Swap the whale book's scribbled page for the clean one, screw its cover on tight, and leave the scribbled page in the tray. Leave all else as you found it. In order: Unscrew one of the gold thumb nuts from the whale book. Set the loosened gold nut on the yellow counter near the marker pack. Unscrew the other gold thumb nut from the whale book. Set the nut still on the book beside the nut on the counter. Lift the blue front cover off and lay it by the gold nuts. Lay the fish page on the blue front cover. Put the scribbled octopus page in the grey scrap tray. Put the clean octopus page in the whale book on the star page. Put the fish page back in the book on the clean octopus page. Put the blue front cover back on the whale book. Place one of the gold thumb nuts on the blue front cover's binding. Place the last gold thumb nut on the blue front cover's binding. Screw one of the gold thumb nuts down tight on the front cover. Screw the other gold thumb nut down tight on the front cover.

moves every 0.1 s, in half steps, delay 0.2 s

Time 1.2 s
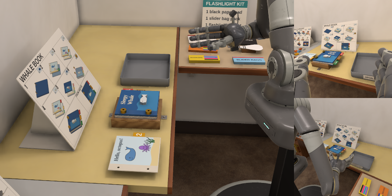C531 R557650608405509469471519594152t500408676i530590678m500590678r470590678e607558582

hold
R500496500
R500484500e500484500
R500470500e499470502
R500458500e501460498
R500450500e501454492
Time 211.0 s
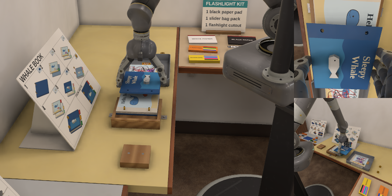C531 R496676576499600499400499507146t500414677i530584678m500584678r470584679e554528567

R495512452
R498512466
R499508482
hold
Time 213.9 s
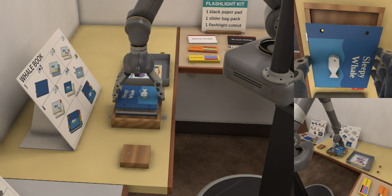C531 R494681559498600500400498507146t500414677i530583679m500583679r470584679e549529558

hold
hold
hold
R502500501
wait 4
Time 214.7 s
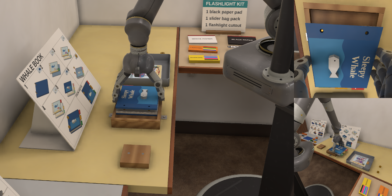C531 R494681559498600500400498507146t500414677i530583679m500583679r470584679e549529558

hold
R503498499
hold
Rr500497501
hold
hold
R501500498
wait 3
R499498502
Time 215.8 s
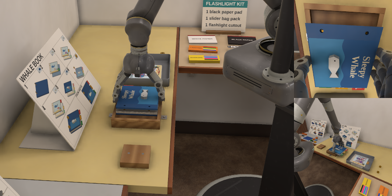C531 R494681559498600500400498507146t500414677i530583679m500583679r470584679e549529557

hold
hold
R500500500
R499500502
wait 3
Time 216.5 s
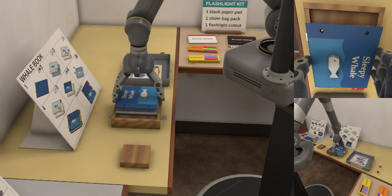C531 R494681559498600500400498507146t500414677i530583679m500583679r470584679e549529558

R501506498
R501512498
R500510500
R500502500
hold
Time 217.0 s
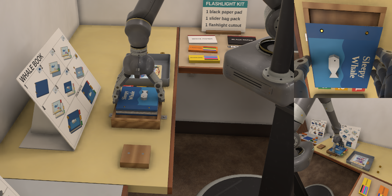C531 R494683559498600500400498507146t500414677i530583679m500583679r470584679e548530558

hold
R500500500
R499502497
R497502488
R496500479
R497502472
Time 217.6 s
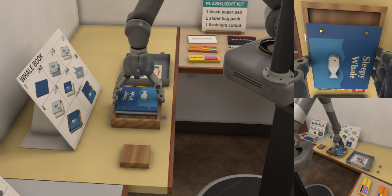C531 R494683558498600501400498507146t500414676i530583679m500583679r470584679e548531557

R498502471
R498500475
R499500482
R500502489
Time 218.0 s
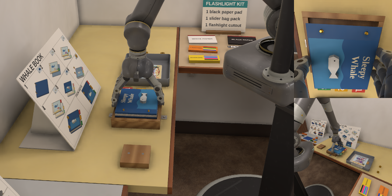C531 R493683553498600501400498507146t500414676i530583679m500583679r470584679e547531554

R500502496t500505502i500497501m500497501
Rt500502500i500499500m500499500r500499500
Rt500499500i500501500m500501500r500501500
Rt500498500i500502500m500502500r500503500
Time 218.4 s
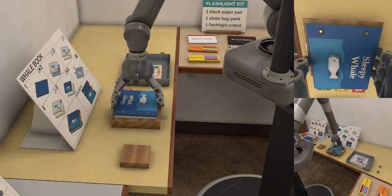C531 R493683551498600501400498507147t500413676i530583679m500583679r470584679e547531553

Rt500497500i500503500m500503500r500504500
Rt500497500i500504500m500504500r500504500
Ri500502500m500502500
hold
Rt500499500
Rt500499500i500501500m500501500
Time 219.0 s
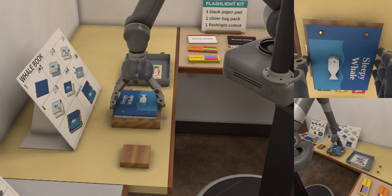C531 R493683551498600500400498507152t500409676i530588679m500588679r470589678e547531553

Ri500502500m500502500r500501500
hold
Ri500501499
R500494500
R500460500m500500499
R502432501i500501500
R502450501
R500484500m500501500
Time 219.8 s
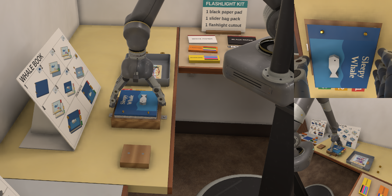C531 R493678551498600500400498507152t500408676i530590678m500590678r470590678e553526553

hold
hold
hold
Ri500506498r500506497
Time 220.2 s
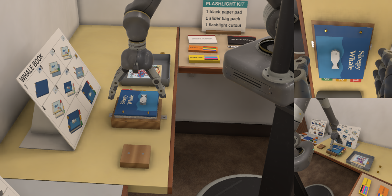C531 R493673551498600500400498507152t500408676i530591678m500591678r470590678e554525553

Ri500517492r500517491
Ri500520489r500524487
Ri500524484
Ri500519486r500516489
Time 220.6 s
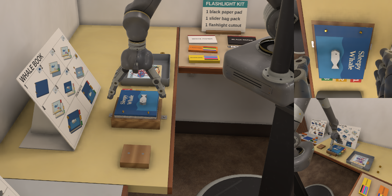C531 R493673551498600500400498507152t500408676i530597676m500591678r470596676e554525553

Ri500514489r500512490
hold
hold
R510500552499514497500t500504500m500496500
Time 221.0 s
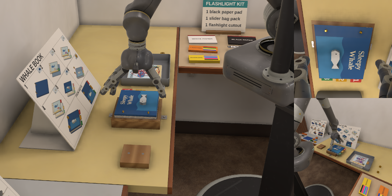C531 R493673551498600500400498507152t500408676i530622659m500591678r470619662e554525553

R520500607499530497500t500512500m500488500r500501499
R526500630499534497500t500512500
R526498625499534497500t500510499m500489499
R525498622500534500500t500508499m500489499
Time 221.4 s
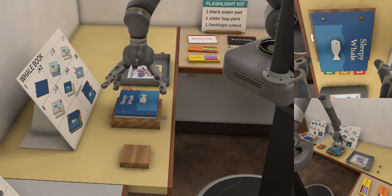C531 R496673566499600500402499522143t500415676i530625657m500582679r470624657e555525561

R526500623500534500500t500507500m500489500
R526500623500534500500t500506500m500488500
R523500622502534501500t500507500m500487500
R524500624502534501500t500507500m500488500
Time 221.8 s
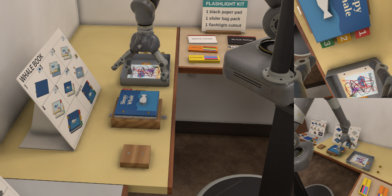C531 R501673591500600499410500544123t500424676i530625657m500570678r470624657e557526570

R525498622500534500500t500508500m500488500
R525498622500536500500t500508500m500488500
R525500622502534501500t500509500m500488496
R525500622502534501500t500509499m500488490
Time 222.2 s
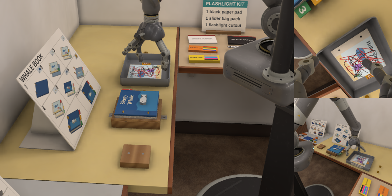C531 R506673622500600499427500569098t500433676i530625657m500554678r470624657e559531584

R525500622500534500500t500510500m500487483
R525500622501534498500t500510500m500488486
R525500622503534499500t500510500m500489492
R523502622502534501500t500511494m500497498
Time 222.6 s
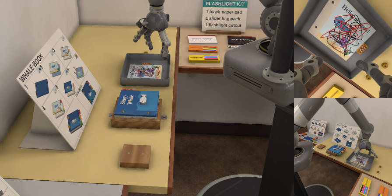C531 R512673649500600499448501586070t500443676i530625657m500536665r470624657e559539596

R524512620502532501500t500512489m500495499
R519546600502518501500t500512485m500496500
R515572575t500513487
R507554538t500510491
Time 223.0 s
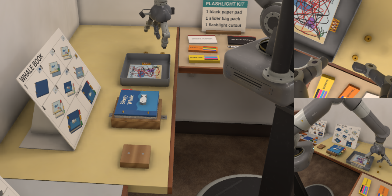C531 R517675676500600499471501596049t500457669i530625657m500529660r470625657e558552609

R502518510t500507496
Rt500501502
Rt500497504i500497503m500493497r500497503
Rt500502500i500499500m500501500r500501500
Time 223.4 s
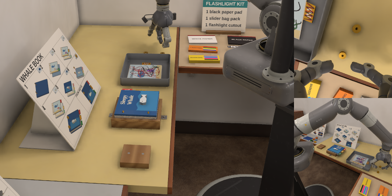C531 R518684684500600500471501596034t500469657i530625657m500526660r470625657e558558613

Rm500501500
R500512500t500504498i500501499r500501499
R497534501i500505496
R497546503i500505496
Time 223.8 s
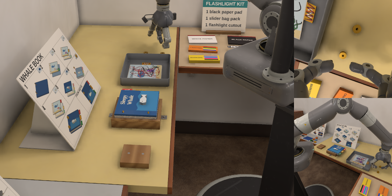C531 R518685683500600500471500596032t500470658i530620661m500525660r470624657e557559613

R499542502r500503497
R502532501
R500524500
R500516500
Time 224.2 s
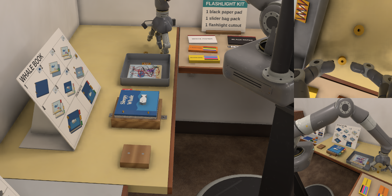C531 R518693684500600500471500596032t500471658i530624657m500526660r470622659e556564615

hold
hold
R500500500
Rt500509500m500492501r500502498
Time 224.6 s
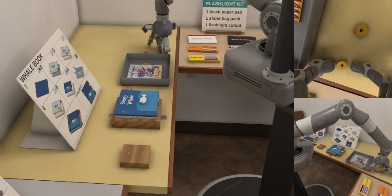C531 R518697684500600500471500596032t500471658i530623658m500526660r470622659e556566616

Rt500501500m500499500
Rt500503499i500499501m500496499r500500499
Rt500503500i500501499m500495500r500503497
Rm500495500
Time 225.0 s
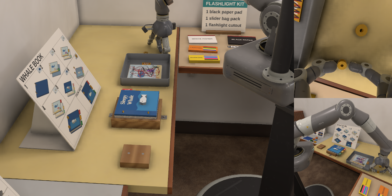C531 R518697684500600500471500596024t500475658i530623658m500522660r470621660e556566616

Rt500504500i500502498m500496500
Rt500504500m500497500
Rt500499499m500499500
Rt500500498i500501499m500497498r500503497
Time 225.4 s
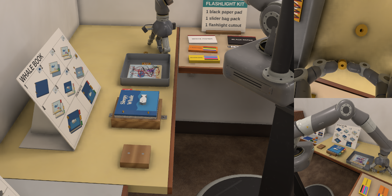C531 R518697684500600500471500596017t500477658i530622659m500518660r470621661e556566616

Rt500501498i500498502m500495497r500499500
Ri500496503r500497502
Rt500503499i500495504m500496499r500497502
Ri500496503r500499500
hold
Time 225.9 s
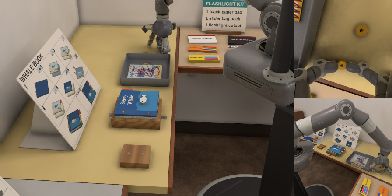C531 R518697684500600500471500596015t500477657i530619662m500516659r470616664e556566616

Rt500503499r500501499
R501498498i500501499m500496499
R501490498
R500474500t500503499
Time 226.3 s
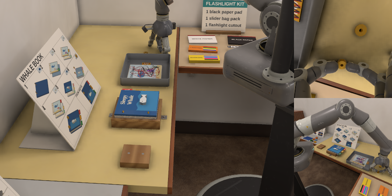C531 R518696684500600501471499596014t500478657i530613667m500516659r470612667e556566616

R500456500
R500430496500508500500t500504499i500502498m500494498r500503498
R499404487500520500500t500505499i500501499m500493497r500501499
R495410456498526499500t500505498i500500499
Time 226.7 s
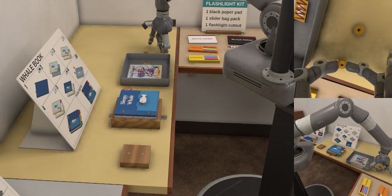C531 R518689684500600500472500596014t500478658i530610669m500516660r470610669e557559613

R491448413498528499500i500501499r500499500
R488482388498530499500
R488496379498530499500i500503498r500502498
R489502377498530499500t500504498
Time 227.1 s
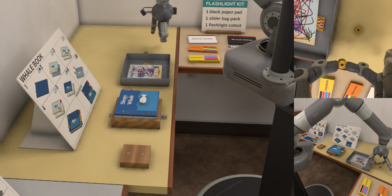C531 R517674674499600500489500599013t500479658i530605672m500516660r470606672e557547604

R489502377498528499500e482460422
R488502379501528498500r500506496e483464420
R488502379501528498500i500505497m500494497e489468425
R488502379498528499500
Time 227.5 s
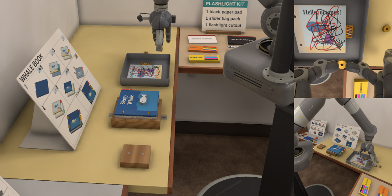C531 R515674646499600500512500599013t500479658i530604673m500515660r470602674e555536587

R488500379498530499500r500506496
R489500377498530499500
R489502377498528499500
R488502379498528499500
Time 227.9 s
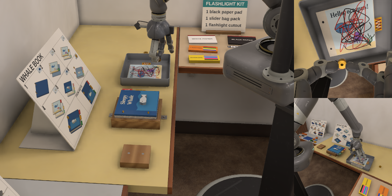C531 R512674619500600501535500594013t500479658i530608670m500516660r470604673e553529570

R488502379500530500500
R488502379500530500500
R488500379498528499500
R488500379498528499500
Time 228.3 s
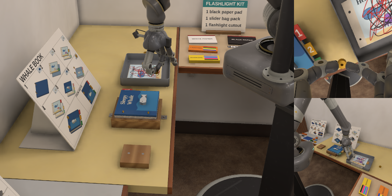C531 R509675588500600501558500582013t500479658i530608670m500515660r470604673e554525549

R488502379500528500500
R489502381500528500500
R491502387498528499500
R491502397498530499500
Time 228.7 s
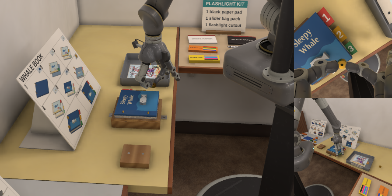C531 R507675561500600501574500567013t500479658i530608670m500515660r470604673e556524532

R491500411499530502500
R492500424499522502500
R494500438
R496500459
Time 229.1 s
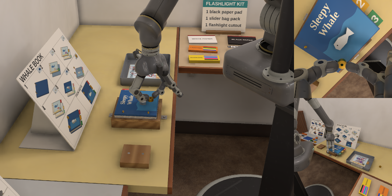C531 R505675541500600500586500550013t500479658i530608670m500515660r470604673e559525521

R499500482
hold
hold
R495514511
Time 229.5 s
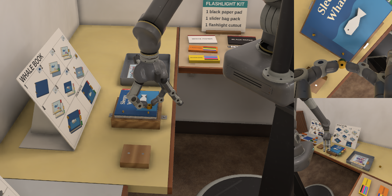C531 R504675531500600500588500547013t500479658i530608670m500515660r470604673e560526516

R494526519
R495526515
R498518504
R499512502
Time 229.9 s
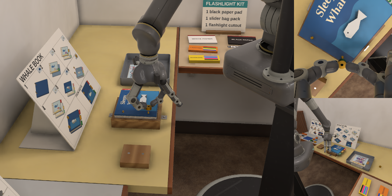C531 R504678533500600500588500547013t500479658i530608670m500515660r470604673e557528517

R499508502
R502504501
R503502499
hold
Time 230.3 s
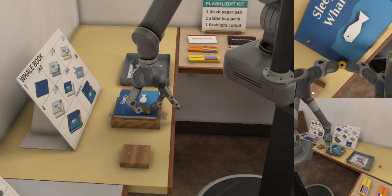C531 R503682534500600500588500547013t500479658i530608670m500516660r470604673e555530517

R502502496m500493496
R500504496
R497504497m500492496r500504498
R499504497i500499500
R500504500t500503499m500493497r500502499
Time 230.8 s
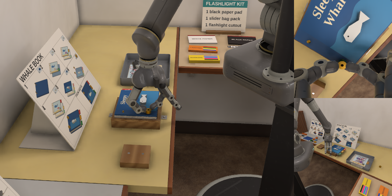C531 R503682534499600500588501547014t500479658i530608670m500516660r470605673e555530517

Rt500501500i500501500m500498499r500499501
Rt500499500m500501500r500497502
Rt500497500m500502500
Rt500496500m500504500r500499501
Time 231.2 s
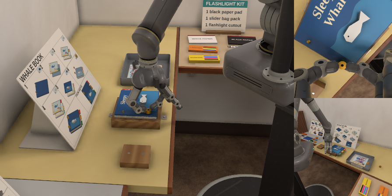C531 R503682534499600500588501547014t500479658i530606672m500517659r470606672e554530517

Rt500495501i500500501m500505501
Rt500496500i500508494m500507500r500509494
R502500501500502500500i500512491m500505500r500510493
Ri500507494m500503500r500515489
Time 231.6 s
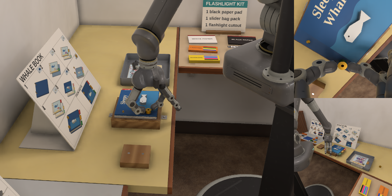C531 R503682534500600500588500547023t500475658i530610669m500521660r470606672e554530517

Ri500506495r500510492
Ri500505496r500507495
Rr500506495
Rr500505495
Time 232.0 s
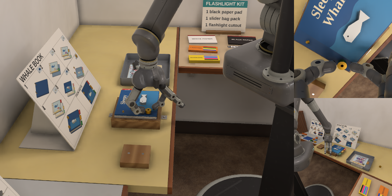C531 R503682534500600500589500546028t500473657i530614666m500524660r470619662e554530517

Ri500505496
Ri500505496r500504496
R500492504500498500500t500498500i500505496m500502500r500503497
R498462523500492500500i500504496r500503497
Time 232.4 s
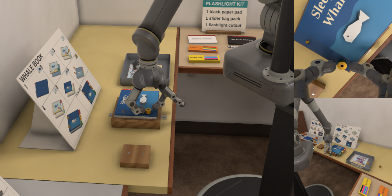C531 R503682534500600500589500547028t500473658i530620661m500524660r470620661e554530517

R499438552500488500500i500503497
R499454587500486500500r500503497
R496486612501484498500r500506494
R494500622501484498500r500507494
